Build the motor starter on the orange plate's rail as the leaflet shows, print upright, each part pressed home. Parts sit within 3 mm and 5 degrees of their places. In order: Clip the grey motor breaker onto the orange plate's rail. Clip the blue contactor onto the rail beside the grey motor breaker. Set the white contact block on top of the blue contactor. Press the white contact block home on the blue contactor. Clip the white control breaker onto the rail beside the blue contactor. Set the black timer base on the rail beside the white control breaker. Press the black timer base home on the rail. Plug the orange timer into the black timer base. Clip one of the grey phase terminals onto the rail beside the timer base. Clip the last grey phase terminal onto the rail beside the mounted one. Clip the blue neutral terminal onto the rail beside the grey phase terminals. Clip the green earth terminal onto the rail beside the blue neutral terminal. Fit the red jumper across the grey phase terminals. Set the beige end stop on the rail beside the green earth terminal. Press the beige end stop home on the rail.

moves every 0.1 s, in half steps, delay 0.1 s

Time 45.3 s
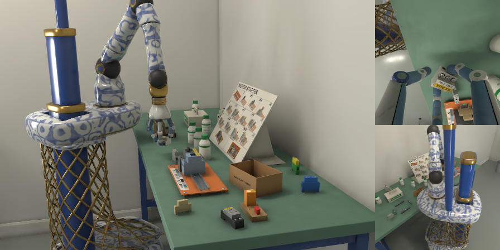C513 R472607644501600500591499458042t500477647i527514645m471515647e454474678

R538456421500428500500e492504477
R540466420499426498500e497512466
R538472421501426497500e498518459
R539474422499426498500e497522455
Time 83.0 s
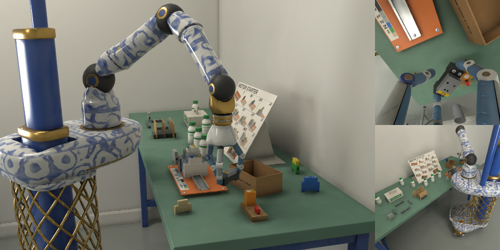C513 R523602525499600500577500436060t500486647i543524647m456525646e487491581

R486510535503422501500
R486508535503422501500
R485510534503422501500
R486510535502422499500
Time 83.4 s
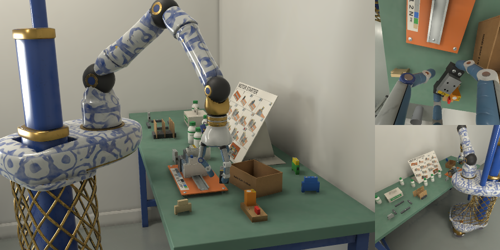C513 R519604534498600500600502496060t500486647i543524647m456525646e483486580

R483510534503422501500e486486498
R483510534503422501500e487488500
R484510536503422501500
R486510535503422501500
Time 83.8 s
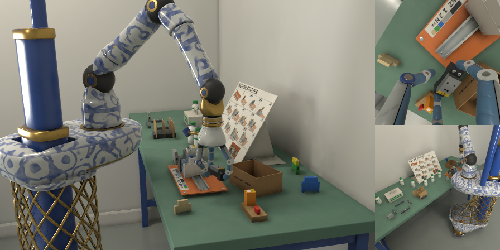C513 R516607541498600500586502551060t500486647i543524647m456525647e479483579

R486510535504422500500
R485510534504422500500
R485510534504422498500
R486510535502424499500
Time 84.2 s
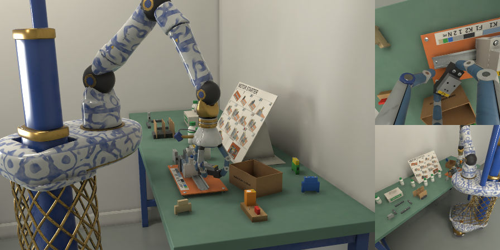C513 R513609549497600501543501590060t500486647i543524647m456525647e476481577

R486508531502430499500
R488506527503440501500
R491506519503454501500
R494504516502468499500
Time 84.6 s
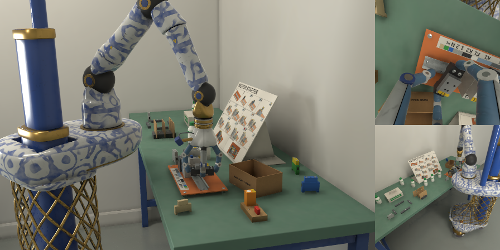C513 R510611556497600501493499600060t500486647i543524647m456525647e474480575

R495502509502482499500
hold
hold
hold
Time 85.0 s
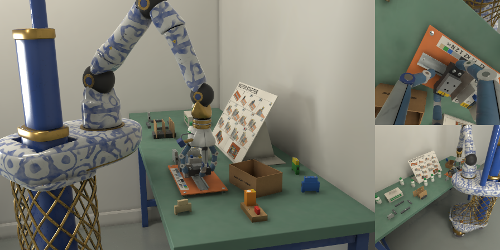C513 R509612558497600501477498597060t500486647i543524647m456525647e473479575

hold
R498504510
R494510520497502499500
R493514528496504497500
R492514526497504499500
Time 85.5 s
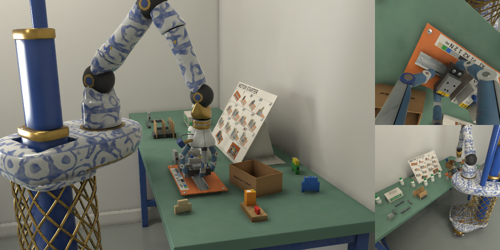C513 R509613560497600500478499598060t500486647i543524647m456525647e474480576

R493514519
R498514510
R499512503
R500510500
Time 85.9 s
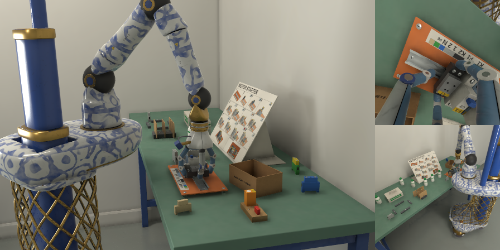C513 R508616564498600499480500598060t500486647i543524647m456525647e476481578

R500508500499500498500
R500506500
R500504500
hold
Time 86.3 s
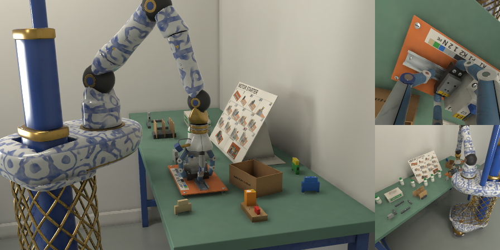C513 R507618564499600499480501598060t500486647i544524647m457525646e477482578

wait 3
Rt500491500i517510500m483510500
Ri524514497m476514497
Ri529516494m471516494
Ri511506497m490505498
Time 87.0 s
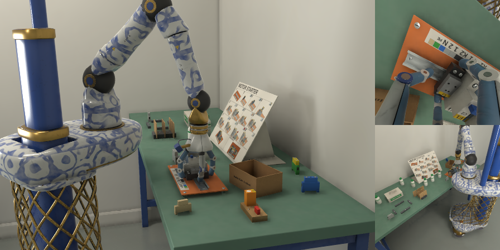C513 R507618564499600499480501598071t500482647i549528648m451529647e477482578

Ri496498501m504497501
Ri489494503m511494503
Ri491495502m509495502
Ri494497501
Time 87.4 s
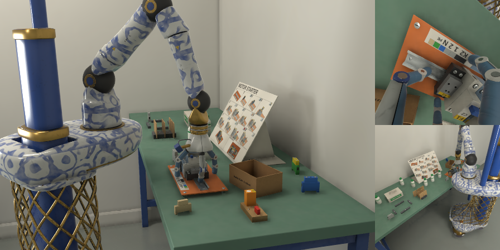C513 R507618564499600499480501598094t500478647i562535645m439536645e477482578

hold
hold
R500476500
R500454504
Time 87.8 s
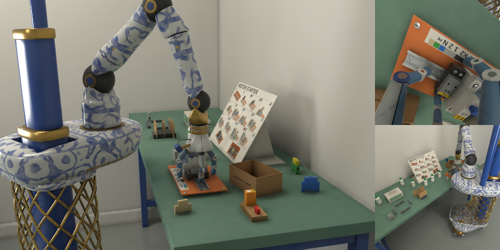C513 R507618564498600499480501598087t500477647i557533646m443533646e477482578

R494450520
R490462540
R487480552502500499500
R487496552
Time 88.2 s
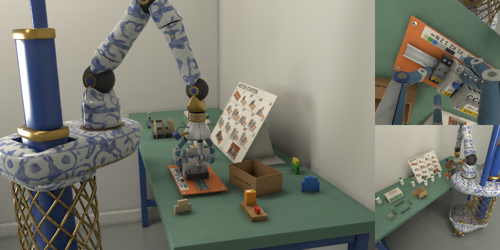C513 R507609568499600499480501598087t500477647i557532646m443533646e471475582

R491508533
R496514515500500500500
R499516503
R498514501
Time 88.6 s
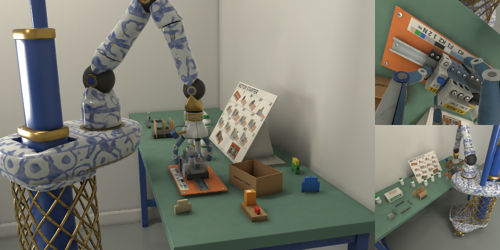C513 R505610576500600499480501598087t500477647i557533646m443533646e471474586

R500514500t500499500
R501518502t500498501
R499522503t500496502
R500524504t500494504
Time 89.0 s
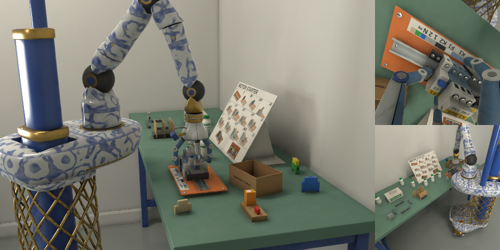C513 R505612575500600498480502598085t500479645i557533646m443533646e473475586

R500524504t500492505
Rt500490507
R500514504t500488508
R500504504t500487508
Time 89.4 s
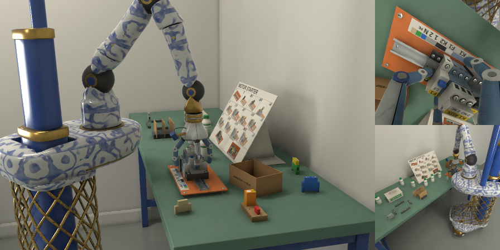C513 R505611575501600497480503598085t500480646i557533646m443533646e473475587

R499490503t500486506
R500480500t500488502
R501480497t500495497
Rt500507495
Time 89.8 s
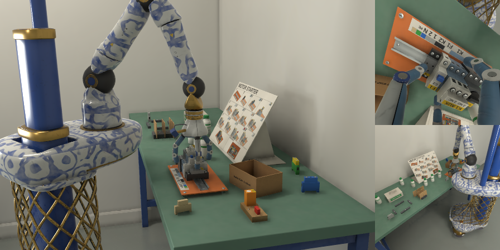C513 R505608576500600499480501598094t500467652i557533646m443533646e470473587

Rt500509496
Rt500507498
Rt500504499
hold
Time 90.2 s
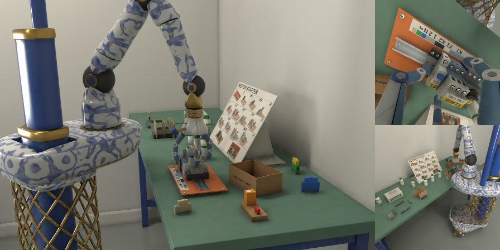C513 R505608575500600499480501598088t500475647i557533646m443533646e469473586

hold
R500478500t500491500i495497500m505497500
R500454500i490494500m510494500
R500432500i489494500m511493500e450464521
R504426494i489494500m511494500e448466522
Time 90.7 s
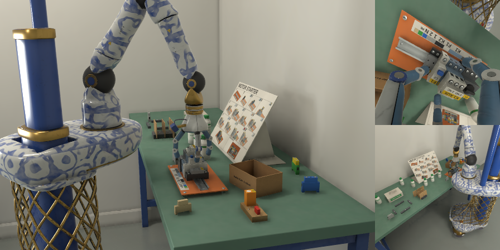C513 R505603575500600499480501598085t500470647i552530646m447531646e466470587

R525444464i489494500m511494500
R547474430i489494500m511494500
R559502409i490494500m510494500
R562516405i490494500m510494500
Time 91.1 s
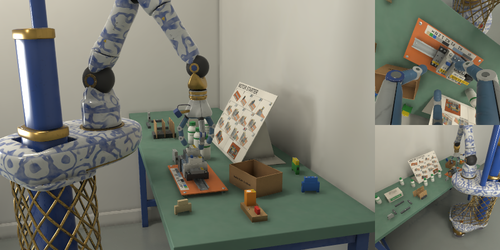C513 R509591568500600499480500598067t500467647i539523646m460523646e460467587

R561522403t500504498i495497499m505497499
R561524403501500497500t500518494i480488493m520488493
R561524403t500499500i497499500m502498500
R562524405t500503500i493496499m507496499
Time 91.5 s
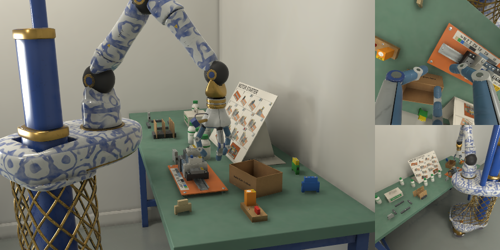C513 R522595548499600500480499598046t500473645i528516645m471517645e471477576

R564526404t500490503i506503503m495503503
R562526405i504502502m497502502
R555524415
R546520428
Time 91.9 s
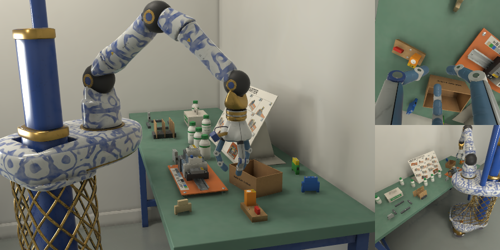C513 R534599530499600501480499598042t500471646i525514645m475514645e479492564

R536518446
R528518461
R515512480
hold
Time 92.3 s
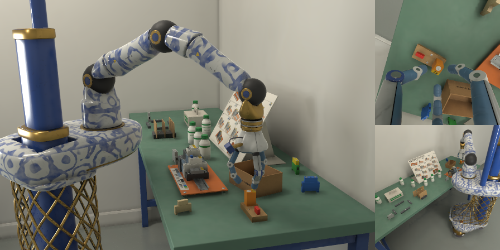C513 R543604515499600501480499598048t500468646i528516647m472516647e484506557

hold
hold
hold
R499510498499500498500
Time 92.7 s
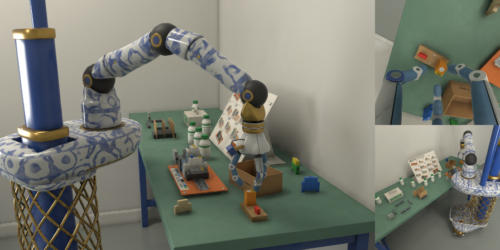C513 R544604514500600500480500598048t500468646i528516647m472516647e484507557

R496522497
R496532497
R497532499
R499524498
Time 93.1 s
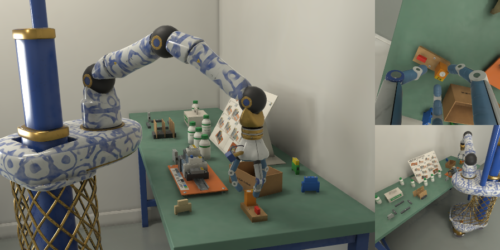C513 R543609513501600500480500598048t500468646i528516647m472516647e484508556

R500516500
R500508500
hold
hold
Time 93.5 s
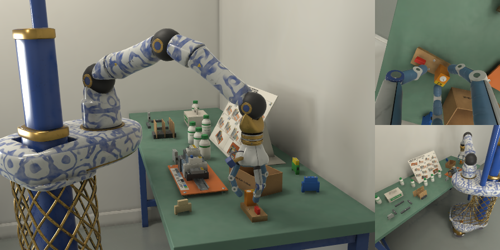C513 R543612513501600500480500598048t500468646i528516647m472516647e485511555

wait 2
Rt500520500i492495500m508496500
Rt500521501
Rt500521500i493496500m507496500
Rt500510499
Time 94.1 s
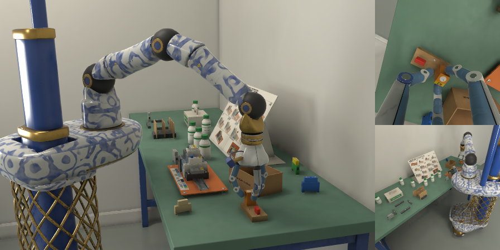C513 R543612513501600500480500598028t500485648i522512647m478513647e485510555

Ri498499500
Ri497499499m503498499
Ri495499499m504497499
Rt500501499i494499498m505497498
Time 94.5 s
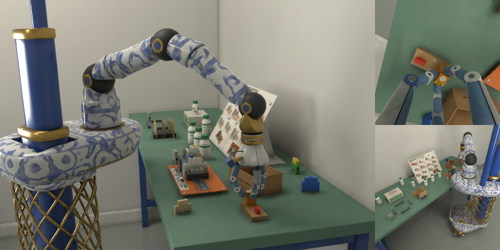C513 R543612513501600500480500598022t500491647i521512647m479512647e485510555

Rt500502499m506497498
Ri494498498m507498498
Rt500503499m507499497
hold
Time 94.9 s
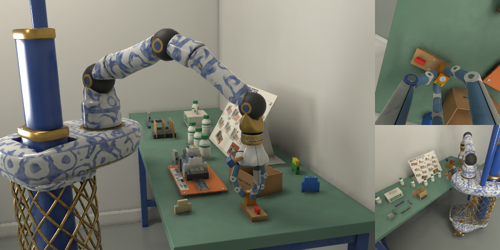C513 R543612513501600500480500598020t500492647i520512647m480511647e485510555

R500496500
R499480503
R493462508
R477460531
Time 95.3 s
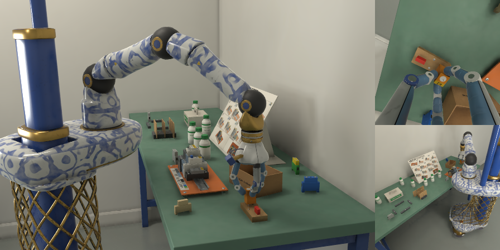C513 R543610514501600500480500598020t500492646i520512647m480511646e485509555

R459468554500498500500
R443474577500496500500
R435476588
R431478589500498500500
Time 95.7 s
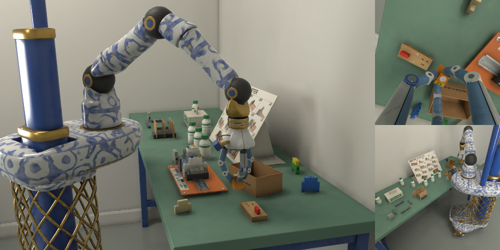C513 R534603526502600499478501598020t500492646i520512647m480511646e479494561

R431480589501498502500
R432480591501496502500
R433482588
R439486581501498502500
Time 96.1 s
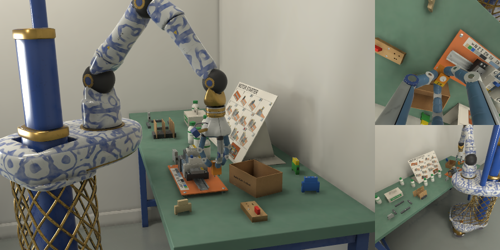C513 R519599545502600499476502597020t500492646i520512647m480511646e471479572

R448492568e476466542
R461500553501498502500
R472504539
R483502521
